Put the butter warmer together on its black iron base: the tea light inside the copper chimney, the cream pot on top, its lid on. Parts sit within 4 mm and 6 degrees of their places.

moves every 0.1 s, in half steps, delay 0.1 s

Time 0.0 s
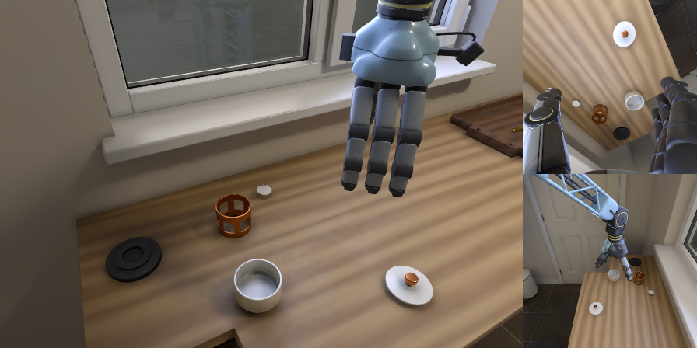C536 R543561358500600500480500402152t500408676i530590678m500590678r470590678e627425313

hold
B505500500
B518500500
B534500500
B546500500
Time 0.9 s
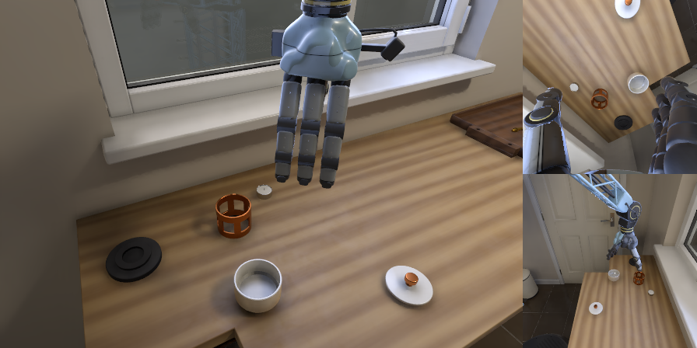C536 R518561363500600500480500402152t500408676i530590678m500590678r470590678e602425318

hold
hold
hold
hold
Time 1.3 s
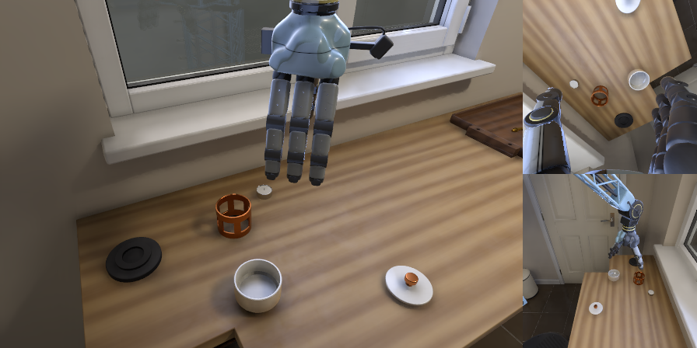C536 R518561363500600500480500402152t500408676i530590678m500590678r470590678e601425318

R498506506500502500500t500503500i500497500m500497500r500497500
R498510514500504500500t500506500i500494500m500494500r500494500
R494522525502508501500t500509500i500491500m500491500r500491500
R492532533501512503500t500510500i500490500m500490500r500490500
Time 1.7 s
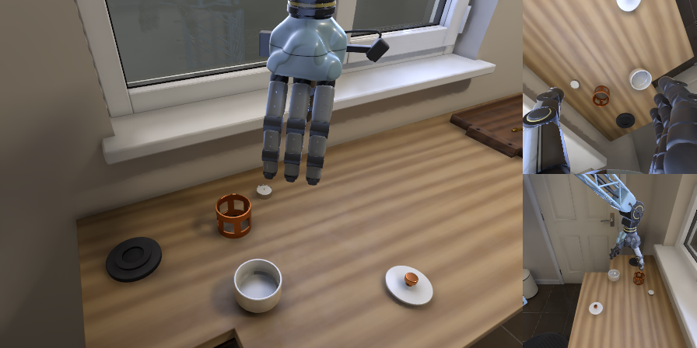C536 R517563366500600501477501403147t500414676i530584679m500584679r470584679e600427320

R489540541501516503500t500510499i500490499m500490499r500490499
R487546548501516503500t500508499i500490499m500490499r500490499
R486552552501516503500t500507500i500490500m500490500r500490500
R486554550501514503500t500506500i500489500m500489500r500489500
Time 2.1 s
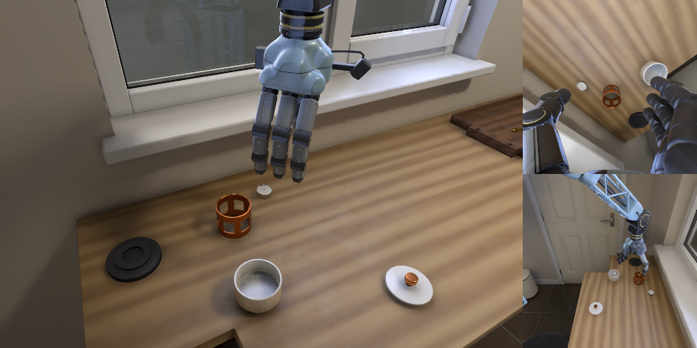C536 R515573376499600501466500406123t500424676i530571678m500571678r470571678e595435327

R486552550503514503500t500507500i500489500m500489500r500489500
R487552548503514503500t500508500i500489500m500489500r500489500
R488554546503516503500t500508499i500489500m500489500r500489500
R488554546503516503500t500509499i500488500m500488500r500488500
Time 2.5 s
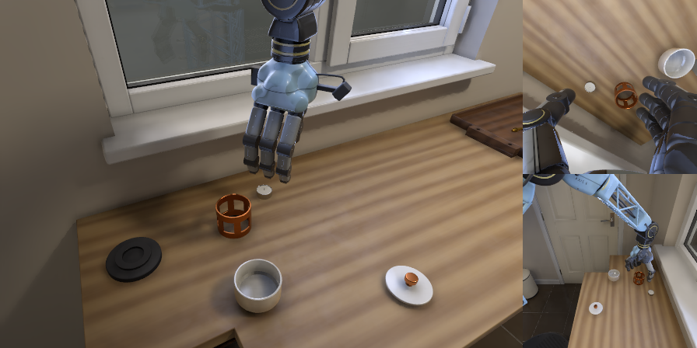C536 R512584386497600502456501410102t500432676i530557678m500557678r470557678e589444334

R486554544503514503500t500509500i500488500m500488500r500488500
R487552542501514503500t500510500i500495500m500495500r500495500
R490548539501516503500t500510500i500496500m500496500r500496500
R491546537503516503500t500510500
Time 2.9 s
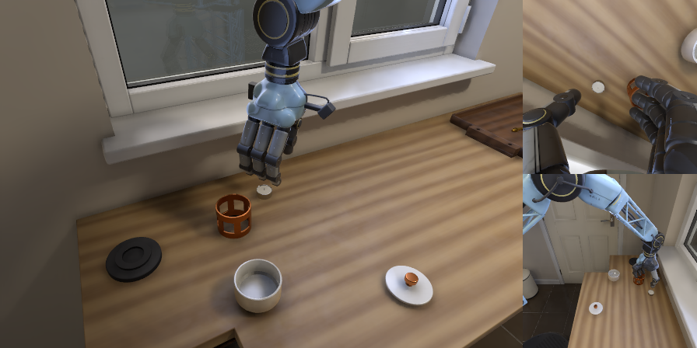C536 R509595395496600503446501416082t500443676i530548678m500548678r470548678e585454340

R492542531503514503500t500504500i500499500m500499500r500499500
R494540527503514503500t500503500i500496500m500496500r500496500
R494534525503514505500t500501500i500499500m500499500r500499500
R494534519501514503500t500504500
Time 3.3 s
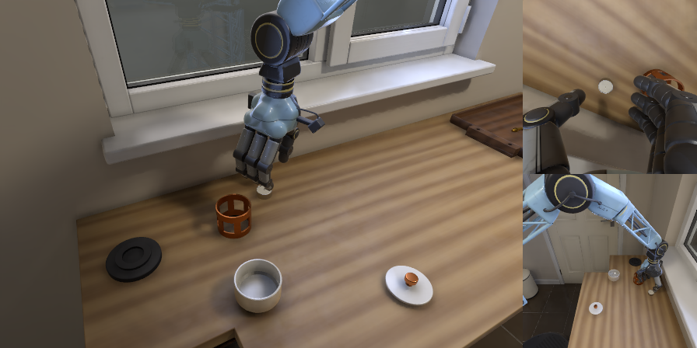C536 R508604401495600505437501422074t500448676i530545678m500545678r470545678e581461343

R497528518501516503500t500505500i500498500m500498500r500498500
R495526515503516503500t500511499i500495500m500495500r500495500
R496520511503516503500t500502500i500501500m500501500r500501500
R498516508501514503500i500502500
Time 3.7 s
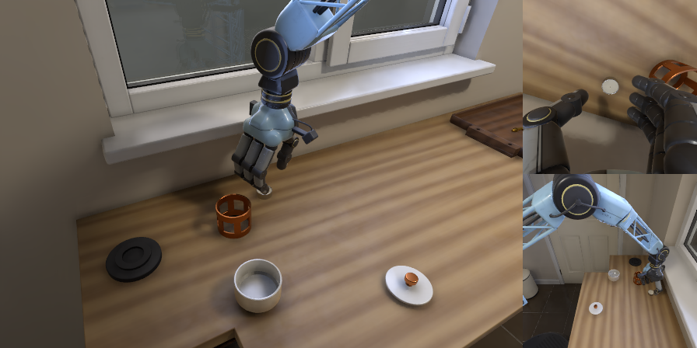C536 R507609405494600507429500430065t500455676i530542678m500542678r470542678e578465344

R498512508501510503500m500503500r500503500
R500508508502506501500
R499504504502504501500
R500502500500502500500
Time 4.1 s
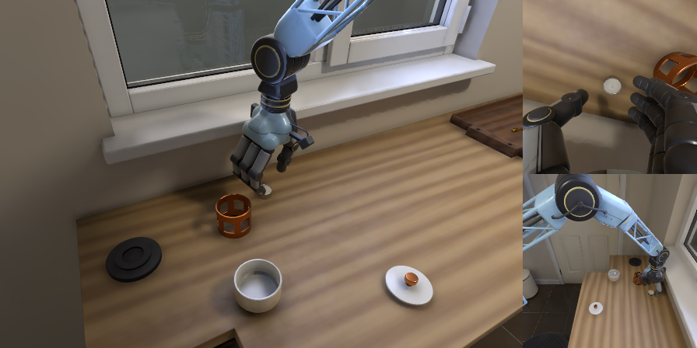C536 R506611406493599508425500434070t500452676i530545678m500545678r470545678e577466344

R501500498
hold
hold
hold
R496512501t500504500i500497500m500497500r500497500
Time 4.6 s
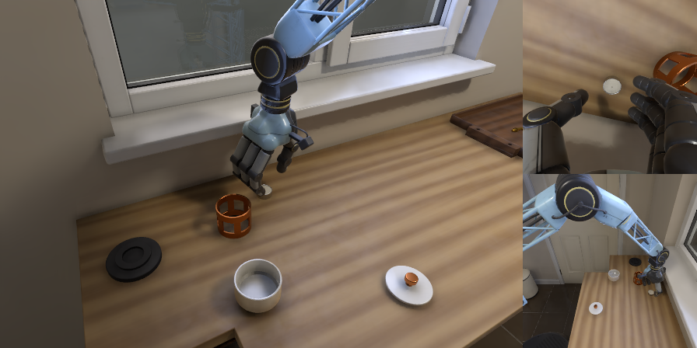C536 R506611406493599508425500434070t500452676i530545678m500545678r470545678e577466344

R491524501t500505500i500495500m500495500r500495500
R492536500t500505500
R496538499t500505500i500495500m500495500r500495500
R500532500i500498500m500498500r500498500
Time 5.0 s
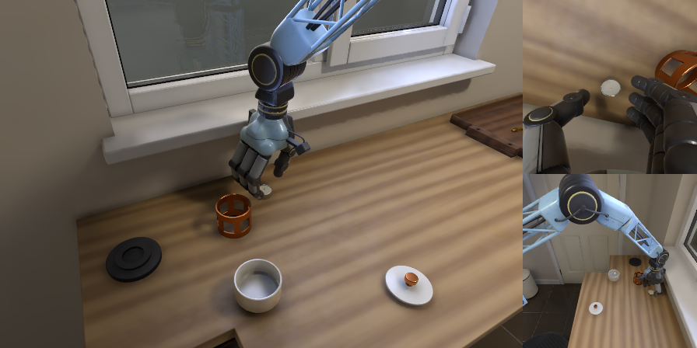C536 R505617406494600507425500434061t500456676i530541678m500541678r470541678e575471345

R500522500t500509498i500496499m500496499r500496499
R500516500t500501500i500499500m500499500r500499500
R500514500t500505499i500497500m500497500r500497500
Rt500498501i500500501m500500501r500500501
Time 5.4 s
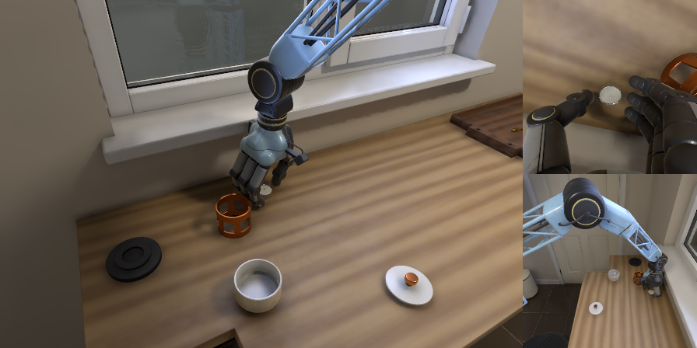C536 R505621406493599508425500434053t500461675i530538678m500538678r470538678e574474346

hold
Rm500501500r500501500
Ri500501501
R500504500t500502500i500499501m500498500r500498500
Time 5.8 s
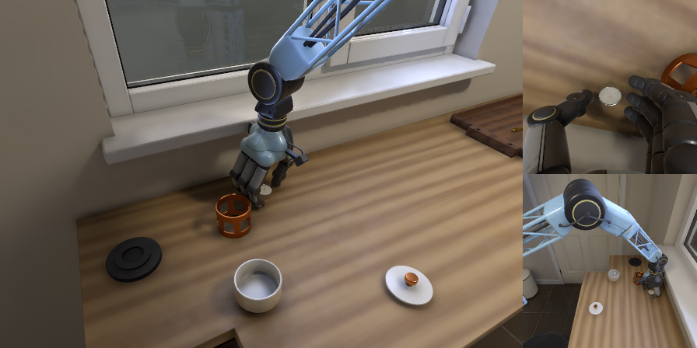C536 R505621406493600507425499434054t500460676i530538678m500538678r470538678e575474346

R500502500t500506500i500495500m500494500r500494500
R500498500t500509500i500492500m500491500r500491500
Rt500511500i500489500m500489500r500489500
R500498500t500511500i500488500m500489500r500489500
Rt500506500i500495500m500495500r500495500
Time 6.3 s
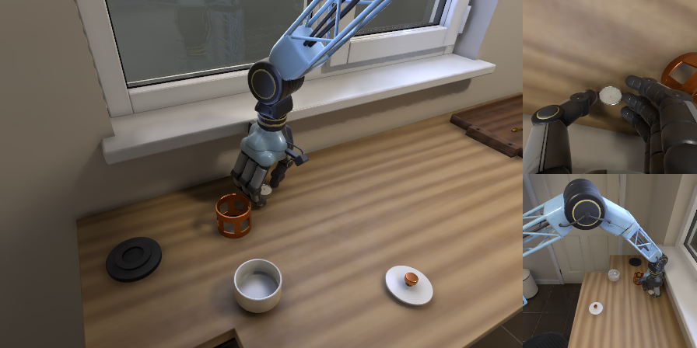C536 R505621406493600507425500434036t500469676i530529678m500529678r470528678e574474346

Rt500500499i500495500m500500499r500495500
Rt500503499i500500499m500496499r500499500
Rt500506498i500498499m500494498r500498499
Rt500510497i500498499m500493498r500498498
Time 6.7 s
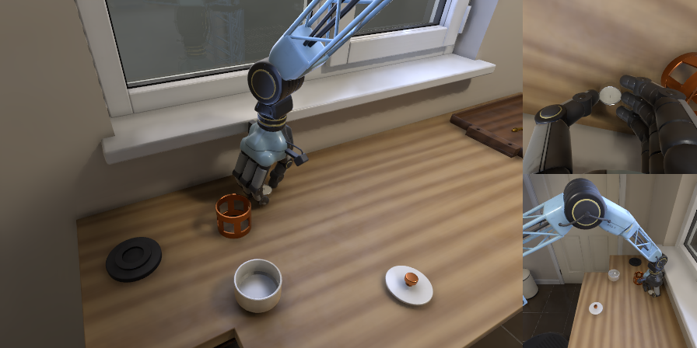C536 R505621406493599508425500434035t500471676i530524677m500529679r470523678e574474346

Rr500498499
Ri500498500m500492498
Rt500507498m500490498
hold
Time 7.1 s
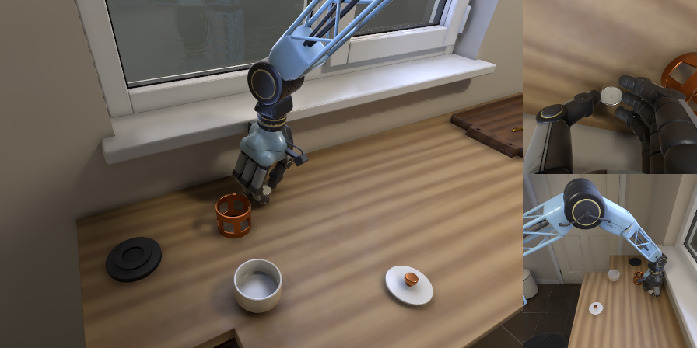C536 R505621406493599508425500434033t500473675i530522677m500530679r470521677e574474346

hold
R501484498
R499464496
R495436490
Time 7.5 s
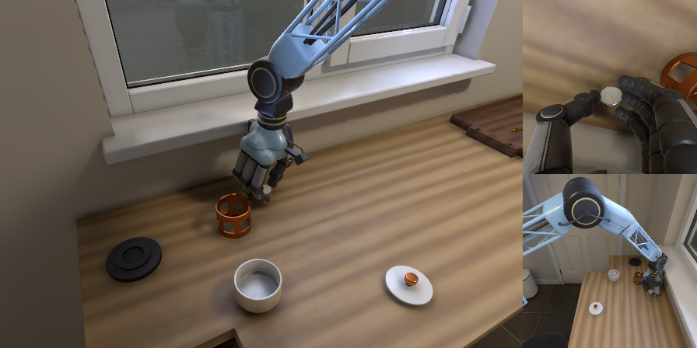C536 R505618406493599508425500434033t500473675i530521677m500530679r470521677e575471345

R486418483
R467414471
R448424459
R431450447
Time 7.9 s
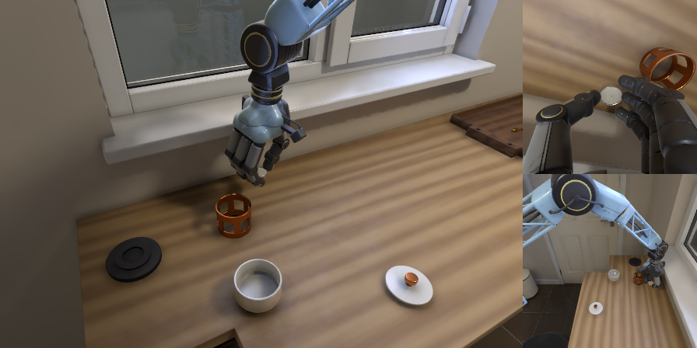C536 R499601400493599508425500434033t500473675i530521677m500530679r470521677e575461338

R420474440
R415496436
R414504433
R416510434
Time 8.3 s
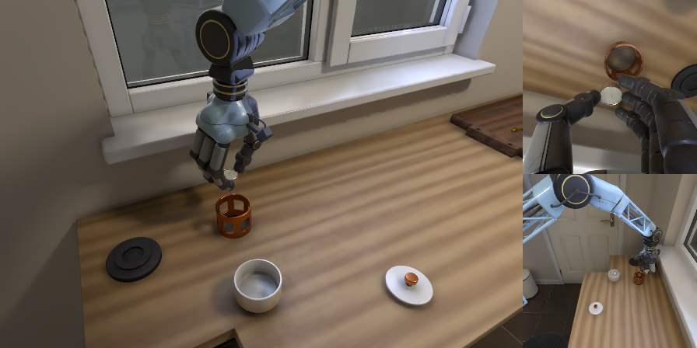C536 R484598389493599508425500434033t500473675i530521677m500530679r470521677e569462332

R416508434
R415508436
R413508435
R415510436
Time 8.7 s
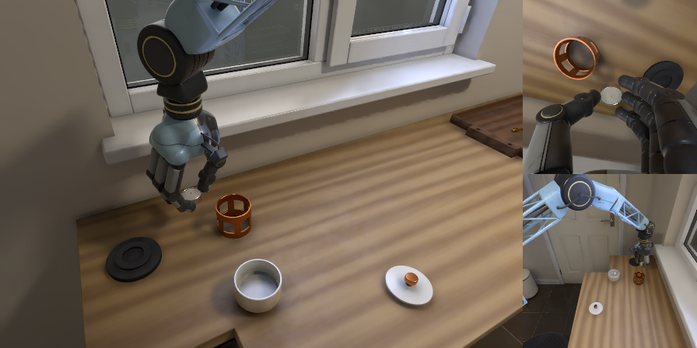C536 R464600374494600508425500434033t500473675i530521677m500530679r470521677e555470323

R416512434
R417520436
R422530440
R438544451
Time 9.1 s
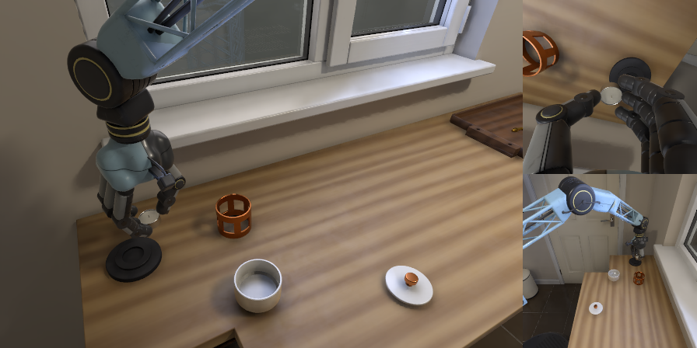C536 R446604360494600508425500434033t500473675i530521677m500530679r470521677e545481315

R456548465
R476544482
R492532493
R498516499
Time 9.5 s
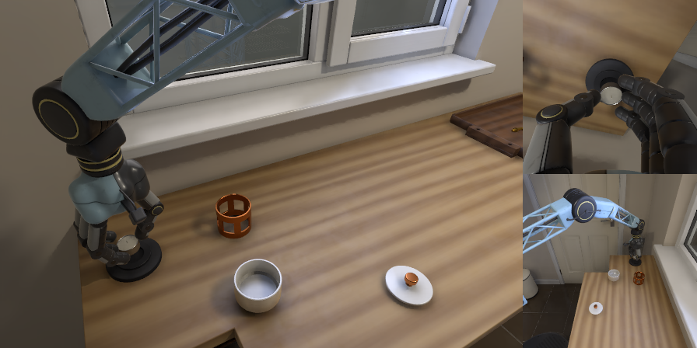C536 R440613356494600508425500434033t500473675i530521677m500530679r470521677e540490313

hold
Rt500506499m500489497
hold
hold
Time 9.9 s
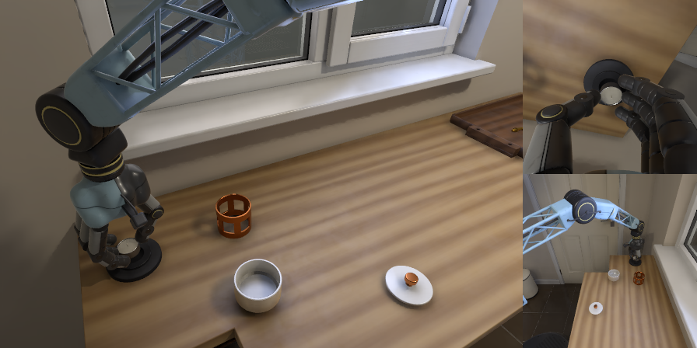C536 R440614356493599508425500434033t500473676i530521677m500530679r470521677e540491313

R502508501
R503514503
R503518503
R499516502
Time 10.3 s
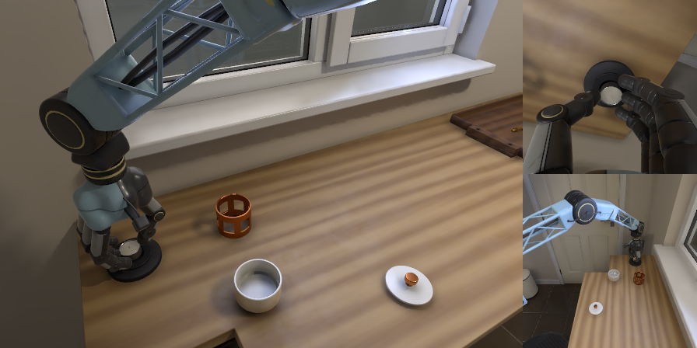C536 R440616356493599508425500434033t500473676i530521677m500530679r470521677e539492313

R500512500
R500510500
hold
hold
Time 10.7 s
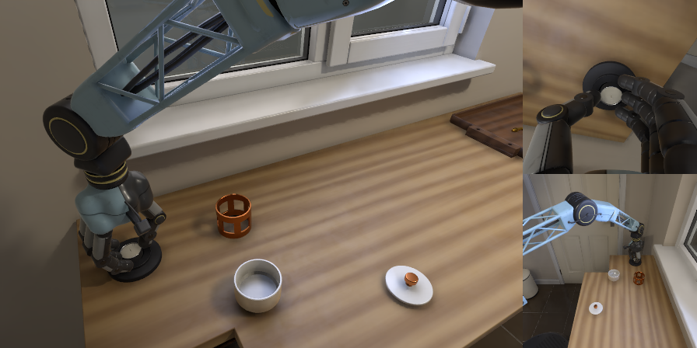C536 R440618356493599507425500434033t500473676i530521677m500529679r470521677e539493314

Rt500503499m500495499
Rt500500501m500499500
Rt500499500m500501500r500501500
Rt500499500i500501500
Rt500498500i500502500m500501500r500502500
Ri500503500m500502500r500502500
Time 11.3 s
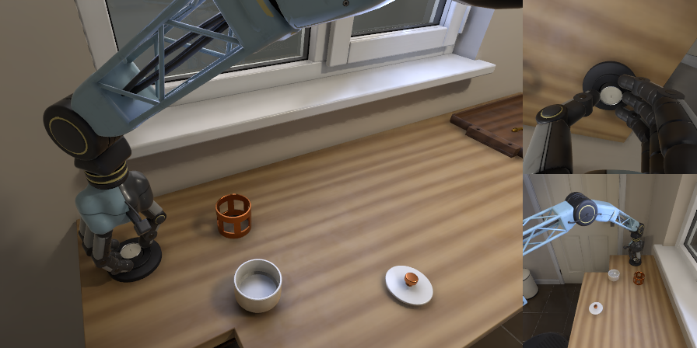C536 R440618356493599507425500434036t500471676i530521677m500531679r470522677e539493314

Rt500495499i500507500m500506500r500506500
Rt500492499i500514501m500509499r500511500
Rt500492500i500517502m500511500r500511501
Ri500516502m500508500r500508501
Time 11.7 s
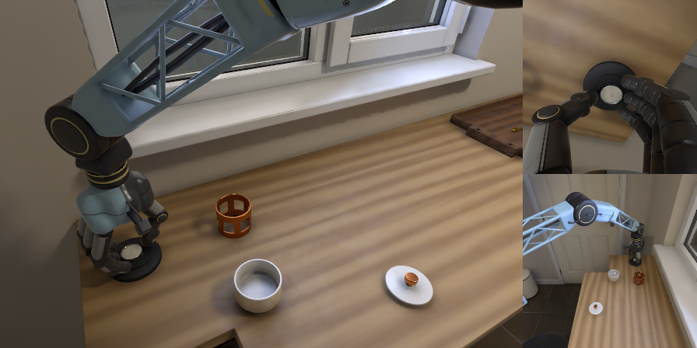C536 R440618356493599507425500434050t500465676i530533677m500538678r470531677e539494314

Ri500504501m500501500
Rt500499500i500498500m500496500r500502500
Rm500495500
Rm500496500
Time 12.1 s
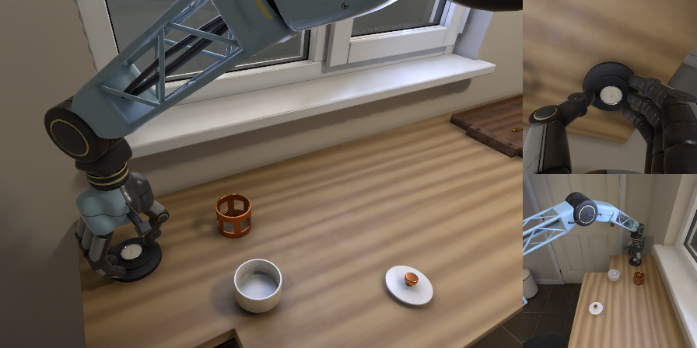C536 R440618356493599508425500434052t500463676i530537678m500538678r470535678e539494313

hold
Ri500499500
Rm500499500
R500492500t500496500i500503500m500503500r500504500
R500478500t500493500i500507500m500506500r500507500
R506456502498500499500t500490500i500510500m500510500r500510500
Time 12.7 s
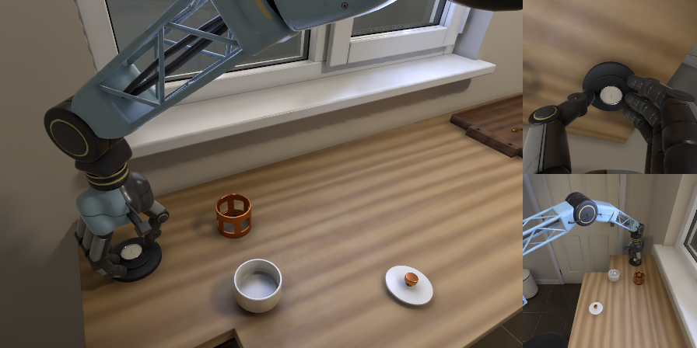C536 R440617356493599508425500434053t500461676i530537678m500537678r470537678e539492313

R515432507497500497500t500488500i500511500m500511500r500511500
R534424519497500497500t500488500i500511500m500512500r500512500
R558434531497500497500t500487500i500512500m500512500r500512500
R578454539497500497500t500487500i500512500m500512500r500512500
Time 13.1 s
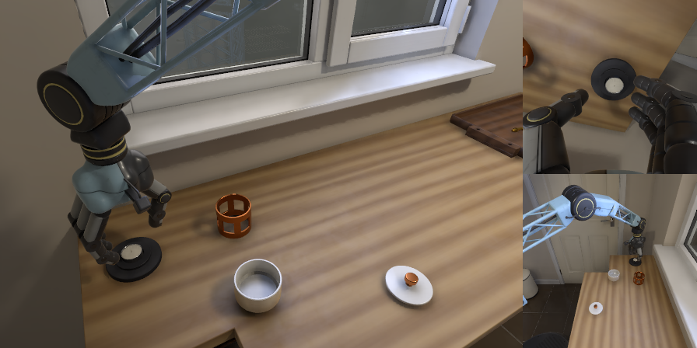C536 R445604358494600506425500434078t500449676i530550678m500550678r470550678e545480316

R587474544497500497500t500487500i500512500m500512500r500512500
R591492545495500496500
R593502546495500494500
R593506546495500494500
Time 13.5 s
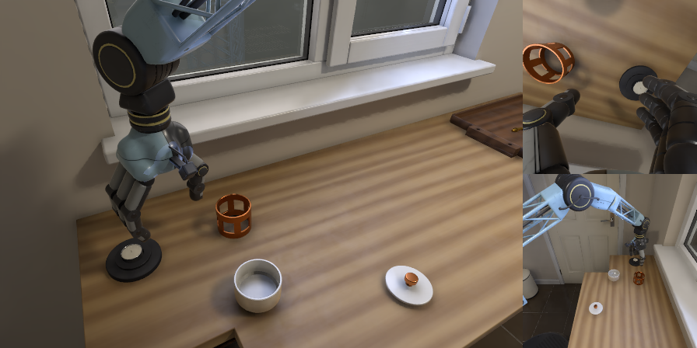C536 R463600367496600504425499434104t500436676i530563678m500563678r470563678e555469323

R589506544
R582508540497500497500i500501500
R571510535495500496500
R553514525
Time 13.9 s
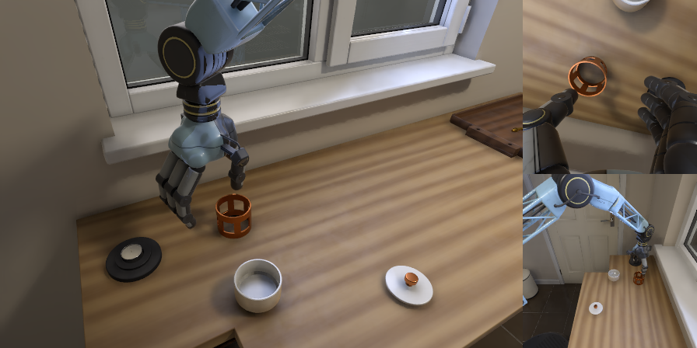C536 R481601376498600501425500434106t500435676i530564678m500564678r470563678e564464329

R534514517499500497500
R518512508
hold
hold
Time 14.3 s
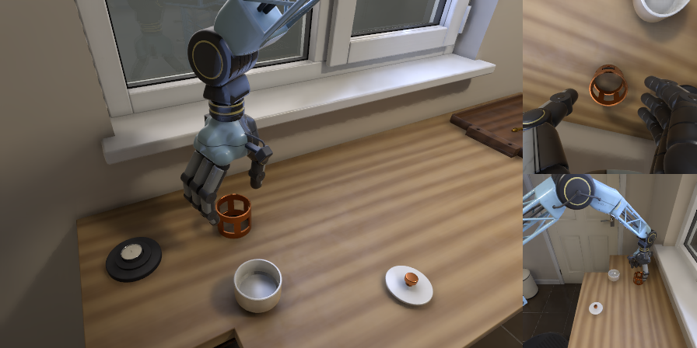C536 R488604379499600500425500434106t500434676i530564678m500564678r470563678e566464331

hold
hold
R500512500t500504500i500497500m500497500r500496500
R502526501t500507500i500494500m500493500r500493500
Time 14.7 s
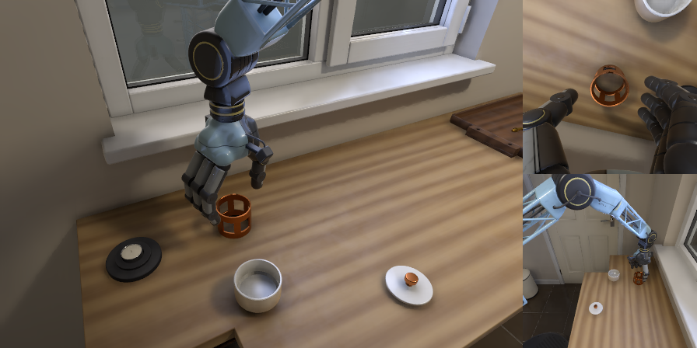C536 R488605379500600500425500434105t500435676i530563678m500563678r470563678e566464331

R501536498t500510500i500490500m500490500r500490500
R501536498t500510500i500489500m500489500r500489500
R500528500500500500500i500489500m500489500r500489500
R500520500t500505500i500489500m500489500r500488500
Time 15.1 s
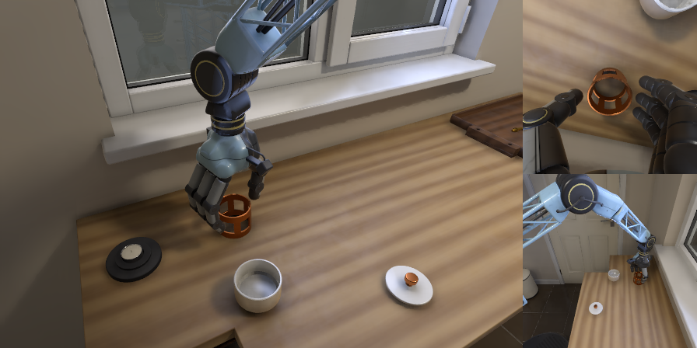C536 R488611379500600500425500434086t500444676i530553678m500553678r470552678e564468332

Rt500505500i500488500m500488500r500488500
Rt500507500i500488500m500488500r500488500
Rt500509500i500495500m500502500r500495500
Rt500499500i500495500r500496500
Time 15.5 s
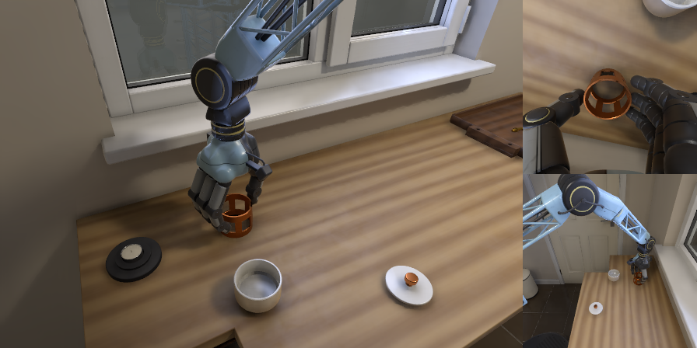C536 R488613379500600500425500434071t500449676i530539678m500543679r470538678e563469333

R500500500t500503499i500499499m500496499r500499499
Rt500509498i500495499m500490499r500496499
Rt500517497i500492498m500486498r500492498
Rt500518497m500487498
Rt500518497i500492499m500484498r500493499
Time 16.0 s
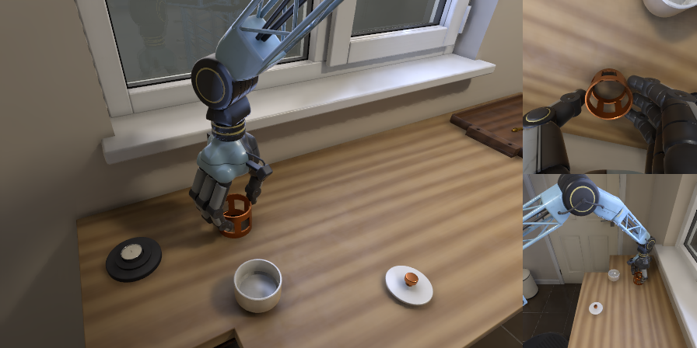C536 R488613379500600500425500434069t500452675i530535677m500544678r470534677e564470333

hold
hold
R500482500
R495464496
R471446487
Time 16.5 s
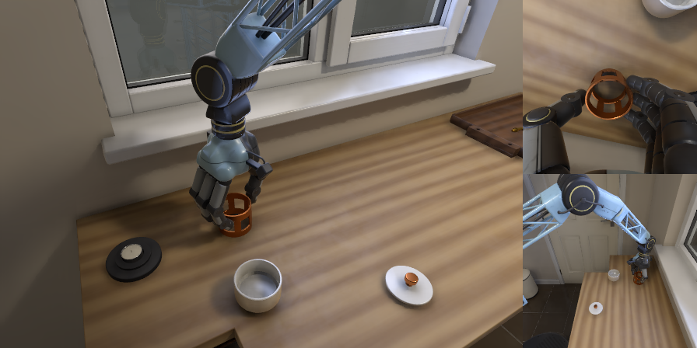C536 R488610379500600500425500434069t500452675i530534678m500544678r470533677e564467332

R444442472
R418452462
R405470454
R400486452
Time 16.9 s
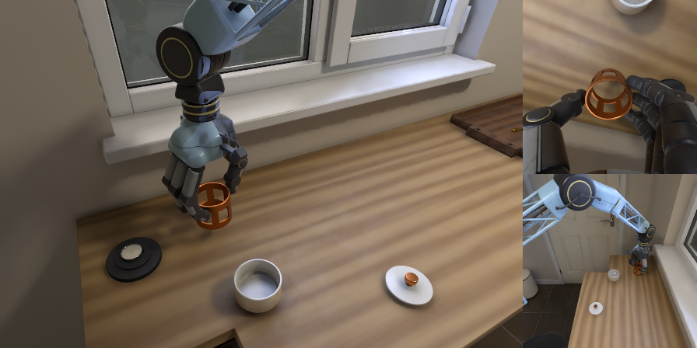C536 R473600372500600500425500434069t500452675i530534678m500544678r470533677e558469326

R398494451
R400500452500500500500
R402502453
R413508456
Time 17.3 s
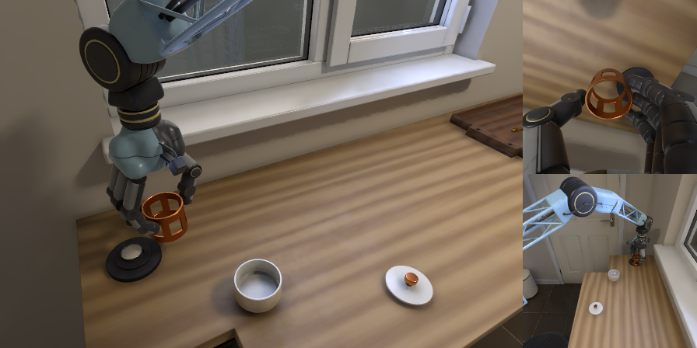C536 R452600362501600500425500434069t500452675i530534678m500544678r470533677e547482319

R428514463
R453518477
R474520488
R489512495
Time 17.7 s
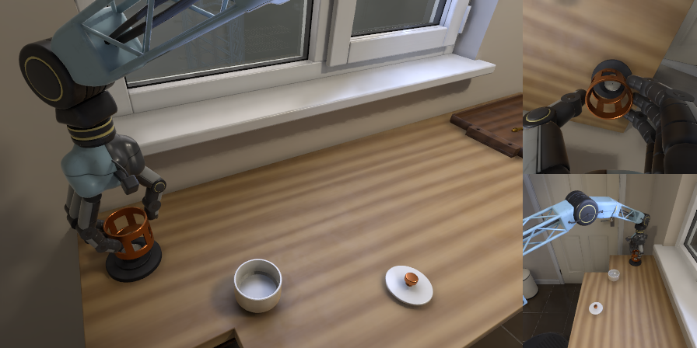C536 R440604356501600500425500434069t500452675i530534678m500544678r470533677e540493315

hold
hold
hold
R500510500
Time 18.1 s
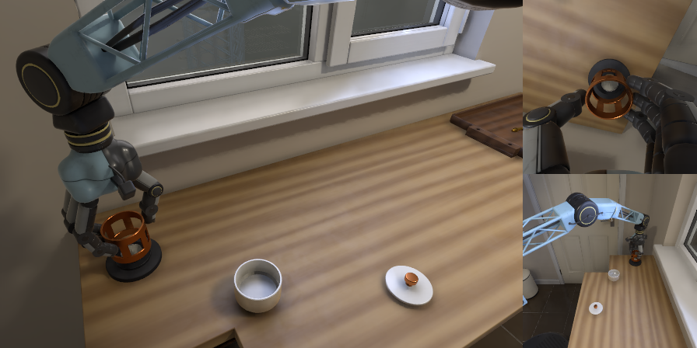C536 R440604356500600500425500434069t500452675i530534678m500544678r470533677e540494315

R500522500
R500528500
R500522500
R500516500
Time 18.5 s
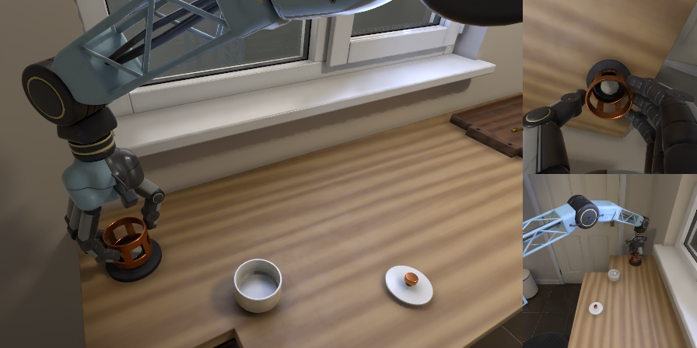C536 R440609356500600500425500434069t500452675i530534678m500544678r470533677e539497315

R500512500
hold
R501502498
hold
